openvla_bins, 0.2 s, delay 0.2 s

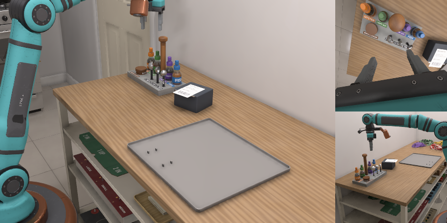R -71 -371 1683, 0 90 44, 93 15 -32, 70. Base. Camera 680, 0 -90 -44

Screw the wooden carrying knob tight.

120 137 123 128 128 128 162 128 128 128
